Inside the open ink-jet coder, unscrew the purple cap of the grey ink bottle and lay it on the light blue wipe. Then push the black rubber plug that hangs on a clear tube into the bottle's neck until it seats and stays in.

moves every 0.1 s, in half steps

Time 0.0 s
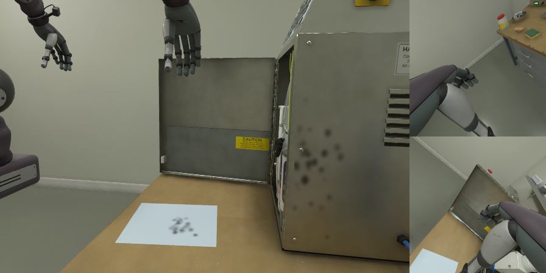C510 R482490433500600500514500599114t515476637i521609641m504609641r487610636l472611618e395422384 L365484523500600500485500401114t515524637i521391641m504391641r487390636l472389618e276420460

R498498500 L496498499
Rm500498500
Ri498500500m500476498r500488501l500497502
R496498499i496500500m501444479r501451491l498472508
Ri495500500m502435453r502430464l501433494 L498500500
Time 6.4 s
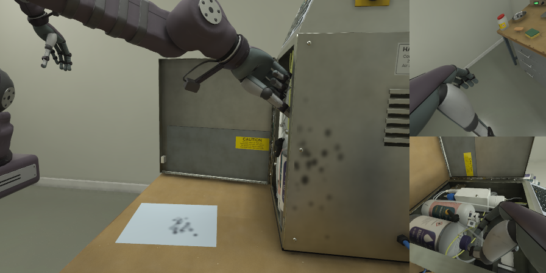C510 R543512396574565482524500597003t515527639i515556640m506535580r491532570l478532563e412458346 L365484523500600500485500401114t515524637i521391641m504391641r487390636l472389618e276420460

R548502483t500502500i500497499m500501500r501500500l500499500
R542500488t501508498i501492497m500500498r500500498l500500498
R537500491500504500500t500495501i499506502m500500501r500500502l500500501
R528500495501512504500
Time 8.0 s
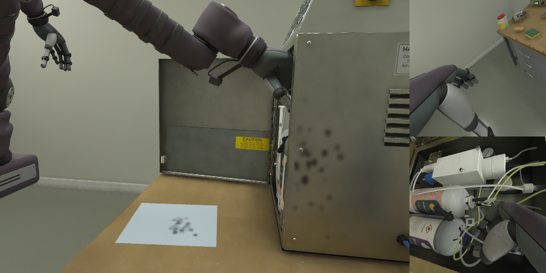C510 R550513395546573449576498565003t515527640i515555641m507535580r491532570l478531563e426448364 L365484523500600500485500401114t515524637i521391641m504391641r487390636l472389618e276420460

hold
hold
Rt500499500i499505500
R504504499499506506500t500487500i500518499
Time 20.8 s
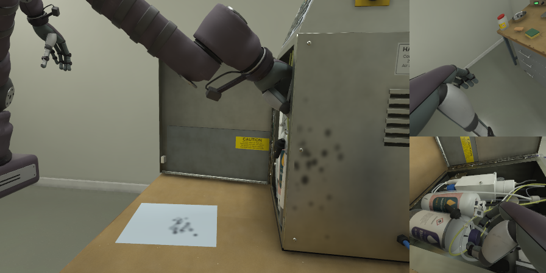C510 R552519395566571475536500593011t519526638i515568641m507536571r491535562l478533556e424443368 L365484523500600500485500401114t515524637i521391641m504391641r487390636l472389618e276420460

Rt495485502i500503500m500500508r500497509l500499506
Rt496488501i501506501m500499504r500498505l500499504 L498498500
R496506499t497491500i501506501m500499503
Rt498492500
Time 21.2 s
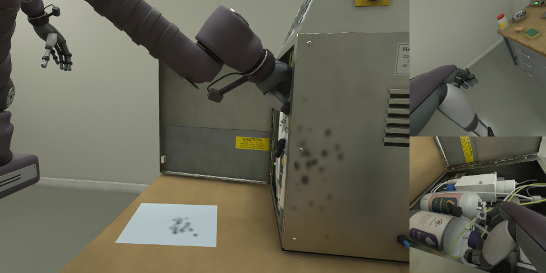C510 R553519395566571476535499594023t515514640i514570640m507535579r491532570l478532562e424444367 L365484523500600500485500401114t515524637i521391641m504391641r487390636l472389618e276420460

hold
Rt500494499
R495500497
R490494498497500497500
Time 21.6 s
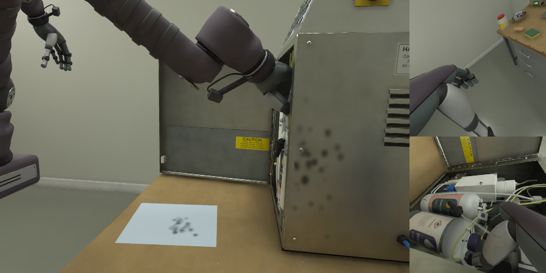C510 R553520395566571476535499594027t514512639i515572641m507535580r491532570l478532563e424444367 L365484523500600500485500401114t515524637i521391641m504391641r487390636l472389618e276420460

R487488501497504497500t501495500i501500500
R489490503497520497500
R495494505498536500500t501495500e498554442
R497494505498546500500e509562447
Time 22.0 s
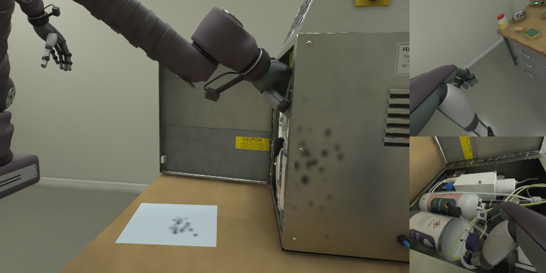C510 R552519396566570471541500591025t514513639i516571641m507535580r491532570l478532563e423448361 L365484523500600500485500401114t515524637i521391641m504391641r487390636l472389618e276420460

R499494506500550498500i499501500
R500494506500550498500e529532493
R500496506500550498500
R502494507500548500500i499502500
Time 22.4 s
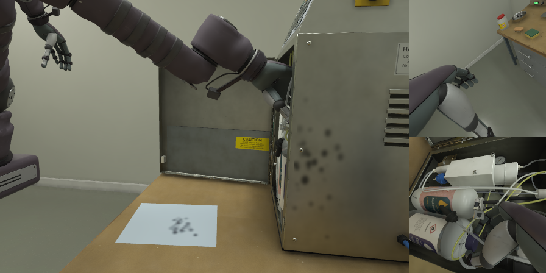C510 R552518396553570452567500574025t515513639i515570641m507535580r491532570l478532563e427455358 L365484523500600500485500401114t515524637i521391641m504391641r487390636l472389618e276420460

R502496507500548500500t500492500i499496500
R504496507500548500500t501493500
R503498505498544500500t500494500i500495500
R501498502498530500500t500494500i500495500
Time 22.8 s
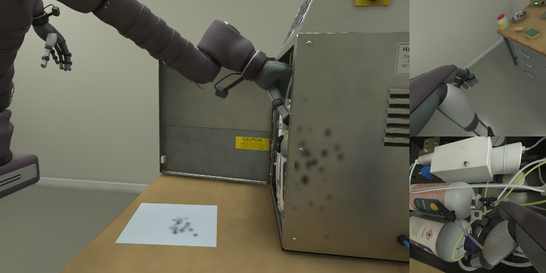C510 R552518396540570441583499556024t515511640i515565640m507535580r491532570l478532563e433454365 L365484523500600500485500401114t515524637i521391641m504391641r487390636l472389618e276420460

Rt501499500i501497499
Rt501508499i501491497m500500497r500500497l500500498
R499500496500498502500t502516498i502485495m500500496r500500496l500500497
R496500493500482502500t502519497i502483494
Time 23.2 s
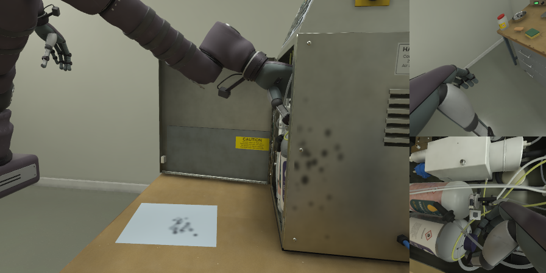C510 R552518396536569438587499549018t515513640i516556639m506535577r491532567l478532561e435454366 L365484523500600500485500401114t515524637i521391641m504391641r487390636l472389618e276420460

R494500492500468502500t502520497i502483494m500500496r500501496l500501497
R491500494500460502500t501520496i502482493m500500496l500501497
R491500494498456501500t501520496i502480492m500500496r500501497l500501497
R491500496498454501500m500500496r500501497l500501497
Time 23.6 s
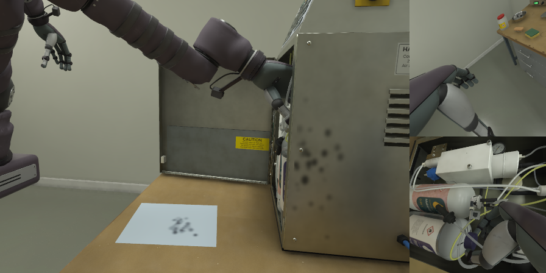C510 R552518396549569447574499567015t516516639i516558640m506535572r491533563l478533557e429455360 L365484523500600500485500401114t515524637i521391641m504391641r487390636l472389618e276420460

R491500494500454502500
R491500494500452502500t500519496i503478491m500501496r500501497l500501497
R491500494500452502500
R491502494500452502500m500501497r500501497l500501498
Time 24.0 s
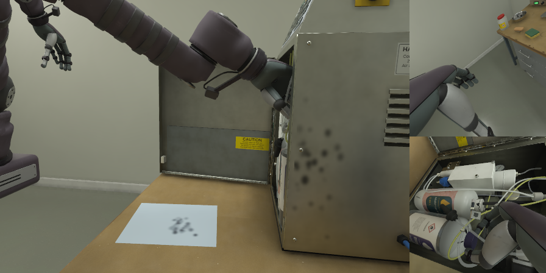C510 R552518395561569462553500585015t518517639i516558641m506536568r491535560l478534553e423452358 L365484523500600500485500401114t515524637i521391641m504391641r487390636l472389618e276420460

R494502492500458500500i502479492m500501499r500501499
R496502493500470500500t497510499i500489496m500499504r500499503l500499503
R496502493t497500500i500504498m500498510r500496508l500497507
R497500497500492500500t497495501i500511499m500499511r500497509l500497507
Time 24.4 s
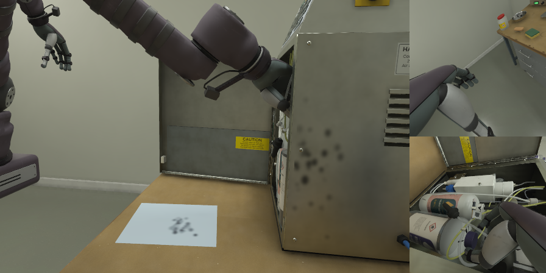C510 R552518395567570475536500593015t518518639i514561641m506535572r491533562l478533556e422443366 L365484523500600500485500401114t515524637i521391641m504391641r487390636l472389618e276420460

R496500499i501511499m500500508r500499507l500499506
Rt497494500i500510500r500500504
R498498501498506500500t498495500i500506500l500500502
R499500504498522500500t498495500i500504500r500500501e499548446
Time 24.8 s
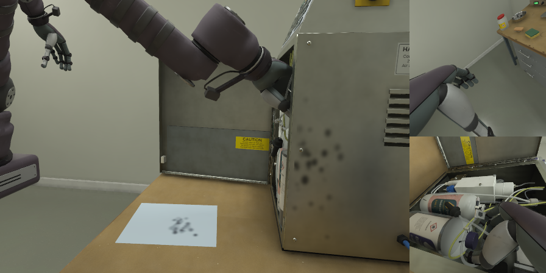C510 R551518395567570475535500594023t515515639i515572640m506535579r491532570l478532562e423443367 L365484523500600500485500401114t515524637i521391641m504391641r487390636l472389618e276420460

R499498506500538500500t499494500
R500496506500546500500i500502501
R501492504500548498500t500495500i500501501
R502494507499548498500i500500501
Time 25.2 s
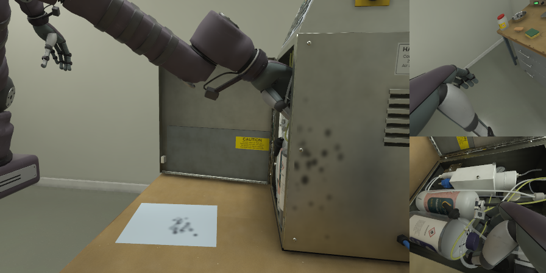C510 R552519396559570460556500583025t514514640i515573641m506535579r491532570l478532563e424455356 L365484523500600500485500401114t515524637i521391641m504391641r487390636l472389618e276420460

R502494507499548498500t501494500
R502496507498548500500i500500499
R503496505500548500500t501508500i500490499
R505496505500548500500t501502500i500495499
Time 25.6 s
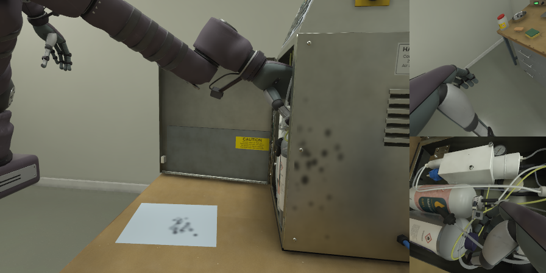C510 R552518396546570445577500564022t515514640i515568640m506535579r491532570l478532563e431458359 L365484523500600500485500401114t515524637i521391641m504391641r487390636l472389618e276420460

R505496505500544500500t501509499i501491498m500500497r500501497l500500498
R502498507498530500500t501518496i501485495m500500496r500500496l500500497
R501498502498516501500t501521495i501483494m500500496r500500496
Rt501520496i501485495m500500496r500501496l500501497
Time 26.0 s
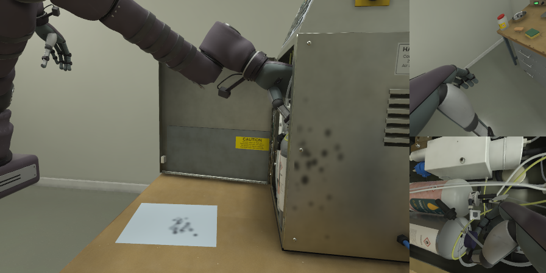C510 R552518396535570437588499548013t515519639i515560639m506535576r491532566l478532560e435458364 L365484523500600500485500401114t515524637i521391641m504391641r487390636l472389618e276420460

R500498502498494501500t502520496i502485495m500500496r500501496l500501497
R498500500498480501500i502485495m500500496r500501497l500501497
R494500499497466503500t501521495i501484494m500500496r500501497l500501497
R492500498497458503500m500500496r500501497l500501497
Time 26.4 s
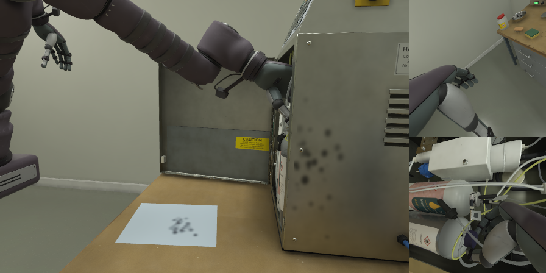C510 R552518395541569441583499556013t516520640i515560639m506535570r491534562l478533556e433458361 L365484523500600500485500401114t515524637i521391641m504391641r487390636l472389618e276420460

R492498498500454502500
R492498498500452502500t501521495i503482494m500501497r500501497l500501498
R493498496500452502500
R492498498500452500500e468472496
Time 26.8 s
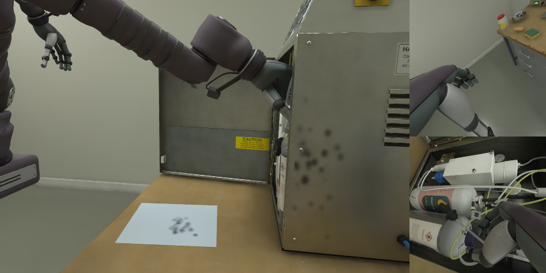C510 R551518395555569454564500577013t517521639i514561640m506536566r491535558l478534553e426458355 L365484523500600500485500401114t515524637i521391641m504391641r487390636l472389618e276420460

R493500496500452500500m500502499r500501499l499501499e472452520
R494502499500450500500e481422557
R495500497500456500500t499517496i503483493e493410585
R494498499t499514497i503485495
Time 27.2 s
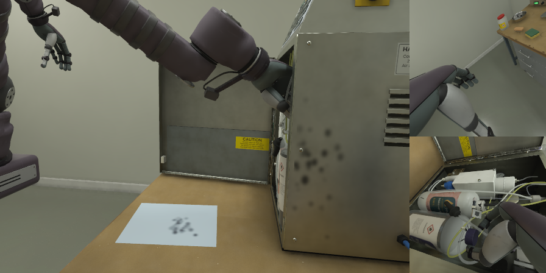C510 R552518395566570470541500591010t517524639i513560640m506538565r491536557l477535552e422447362 L365484523500600500485500401114t515524637i521391641m504391641r487390636l472389618e276420460

R496496499500486500500t499512498i503487496
R496498501t498510498i503489496
Rt498508499i502490497
Rt499505499i501495499
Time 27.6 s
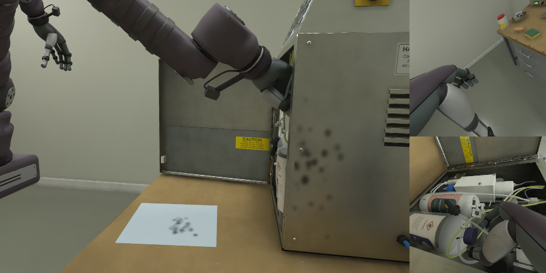C510 R551518395567570474536500593007t516525639i515556639m506538565r491536557l477535552e423442368 L365484523500600500485500401114t515524637i521391641m504391641r487390636l472389618e276420460

Ri501497500m500499501r500500501
Rt500504499m500499502r500499502l501499501
Rt500502500i501499499m500499503r500499503l501499502
Rt500496500i500505500m500499507r500498506l501498505
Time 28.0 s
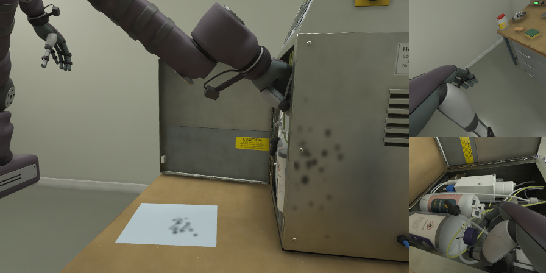C510 R551518395567570474536500593007t515525639i515557640m506537567r491535559l477535553e423441369 L365484523500600500485500401114t515524637i521391641m504391641r487390636l472389618e276420460

Rt500491501i500511501m500500509r500497510l500498506
Rt500490501i500512501m500500508l500499506
Rt500490500i500510500m500499506r500499506l500499505
Rt500491500i500507500m500499504r500500502
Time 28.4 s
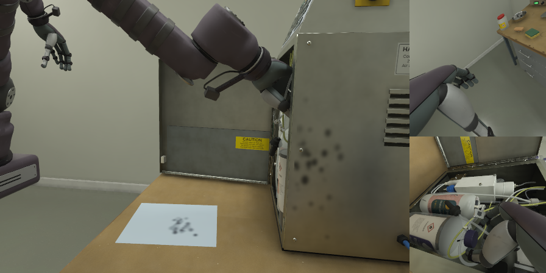C510 R551518395567570475536500593019t515518640i515568641m506536577r491532569l478533560e423441369 L365484523500600500485500401114t515524637i521391641m504391641r487390636l472389618e276420460

Rt500492500i500505500l500499502
Rt500492500
R494498499500502498500
R489498501500506498500t501492499i500501500
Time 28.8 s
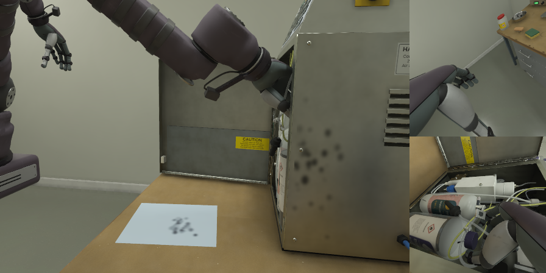C510 R551518396567570475535500594024t514515640i515573641m506535580r491532570l478532563e423442368 L365484523500600500485500401114t515524637i521391641m504391641r487390636l472389618e276420460

R489498503500516500500e491560428
R491496502500528500500t501493500i499500500e498582419
R496496501500538500500e509588430
R500494500500544500500i499500500
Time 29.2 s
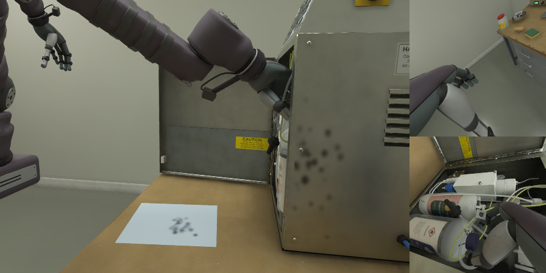C510 R550519396563570466547500588025t514514639i515571640m506535580r491532570l478532563e422454356 L365484523500600500485500401114t515524637i521391641m504391641r487390636l472389618e276420460

R501494502500546498500
R501494504500548498500i501500500
R501494504500548498500
R503494505498548500500
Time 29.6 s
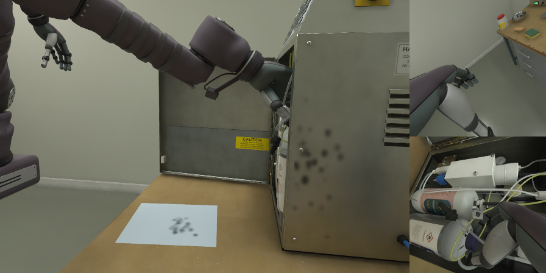C510 R551519396553570452567500575024t515514640i515570640m506535580r491532570l478532563e428460355 L365484523500600500485500401114t515524637i521391641m504391641r487390636l472389618e276420460

R503494505498544500500
R501494504499540498500t501493500
R500494502500528498500i499502500
R500496502500516500500
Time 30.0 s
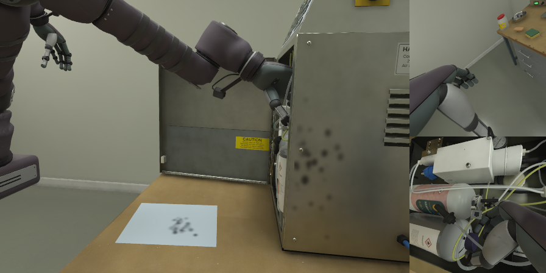C510 R551518396540569440584500555025t515513640i515570640m506535580r491532570l478532563e433460360 L365484523500600500485500401114t515524637i521391641m504391641r487390636l472389618e276420460

Rt501494499
hold
Rt502495499
Rt502496499
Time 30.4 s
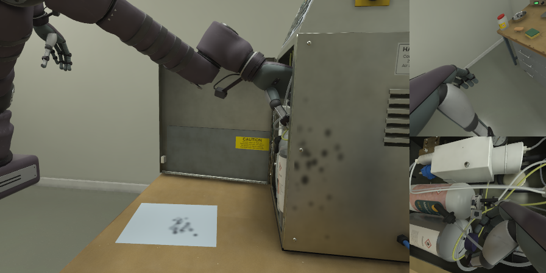C510 R551518397538569439585500553024t515513639i515570640m506535580r491532570l478532563e434460361 L365484523500600500485500401114t515524637i521391641m504391641r487390636l472389618e276420460

Ri500502501
Rt501495499m500500501
hold
hold
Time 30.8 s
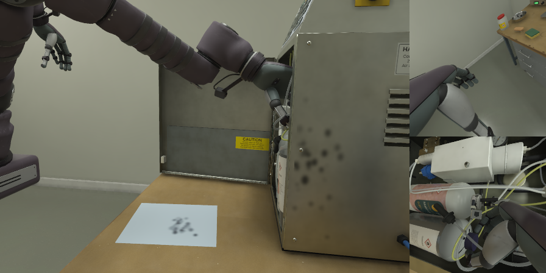C510 R551518397538569439585500553024t516514638i515570641m506535580r491532570l478532563e434460361 L365484523500600500485500401114t515524637i521391641m504391641r487390636l472389618e276420460

hold
Rt500494500
Ri499502499
Rt500493499
R496496499t500493499
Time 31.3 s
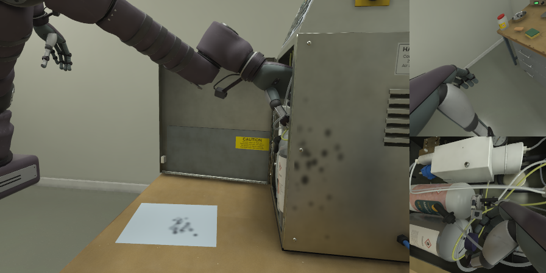C510 R551518397538569439585500553024t515513638i515570640m506535580r491532570l478532563e434460361 L365484523500600500485500401114t515524637i521391641m504391641r487390636l472389618e276420460

Ri500503500
Rm500501501
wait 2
R498496500t500492499
Rt500491499
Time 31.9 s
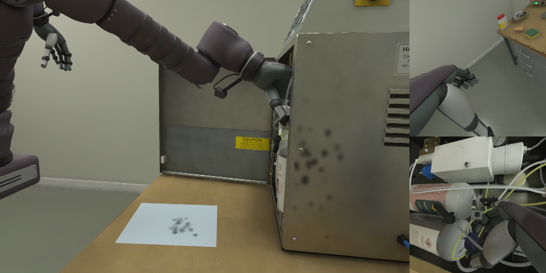C510 R551518397538569439585500553024t515513638i515570640m506535580r491532570l478532563e434459361 L365484523500600500485500401114t515524637i521391641m504391641r487390636l472389618e276420460

hold
hold
Ri500503501
Rm500501501
Rt501491499
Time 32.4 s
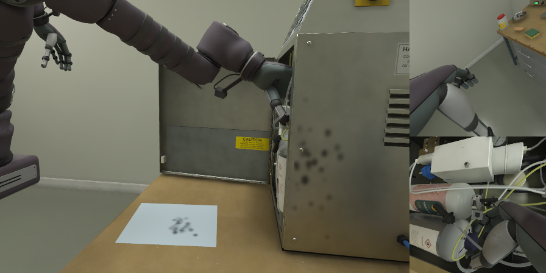C510 R551518397538569439585500553025t515513637i515571641m506535580r491532570l478532563e434459361 L365484523500600500485500401114t515524637i521391641m504391641r487390636l472389618e276420460

hold
hold
Rt501492500
hold
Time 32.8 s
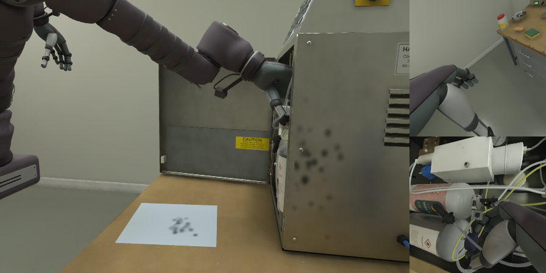C510 R551518397538569439585500553026t515512637i515571641m506535580r491532570l478532563e434459361 L365484523500600500485500401114t515524637i521391641m504391641r487390636l472389618e276420460

hold
Ri500502499m501501500
hold
hold
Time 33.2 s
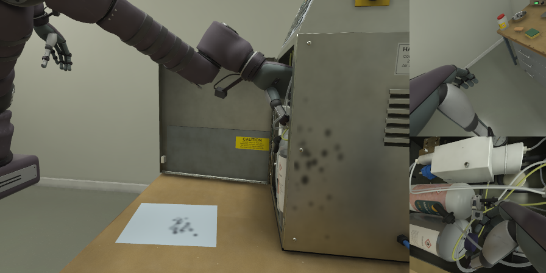C510 R551518397538569439585500553026t515512638i515571640m507536580r491532570l478532563e434459361 L365484523500600500485500401114t515524637i521391641m504391641r487390636l472389618e276420460

hold
Ri499502500
Rm499500500
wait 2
Rt500492499m500500501
Ri500501501
hold
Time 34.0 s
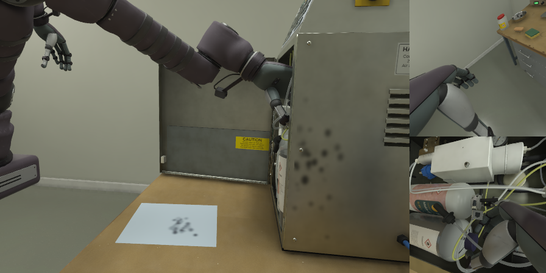C510 R551518397538569439585500553026t515512637i515571640m506535580r491532570l478532563e434459361 L365484523500600500485500401114t515524637i521391641m504391641r487390636l472389618e276420460

hold
hold
R489496503
R482496506t500482502i500495500
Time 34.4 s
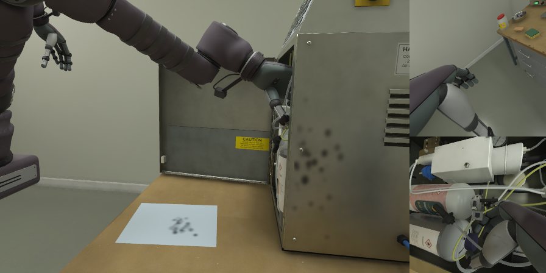C510 R550518397538569439585500553025t515513637i515570641m506535580r491532570l478532563e434459361 L365484523500600500485500401114t515524637i521391641m504391641r487390636l472389618e276420460

R482496506t500484502i500494499
Rt500487502i500494500
Ri499495500m500500499
R494496500t500496500i500496499
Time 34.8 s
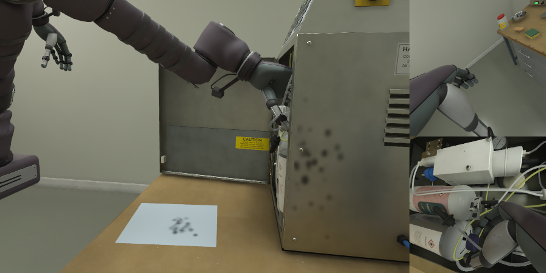C510 R549518398538569439585500553026t515508641i515561641m506535580r491532570l478532563e433459361 L365484523500600500485500401114t515524637i521391641m504391641r487390636l472389618e276420460

Rt501515498i502479492m500500497r500500498l500500498
Rt502534492i505464481m500500496r500500496l500500497
Rt504546484i507455471m500500496l500500497
R498498500t504548482i508453470m500500496r500501496l500501497
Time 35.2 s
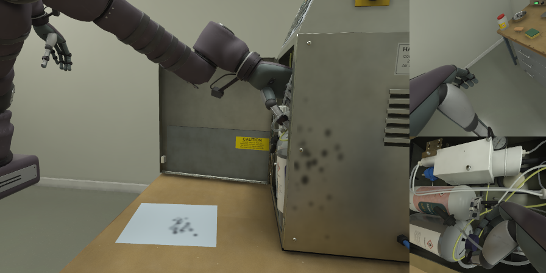C510 R549518397538569439585500552016t515516640i516557639m507535575r491532566l478532559e433459361 L365484523500600500485500401114t515524637i521391641m504391641r487390636l472389618e276420460

R507500496i508452469m500500496r500501496l500501497
R517502492t504546482i509449468m500500496l500501497
R523504491t505545482i510446467m500500496r500501497l500501497
R521506491500500500500
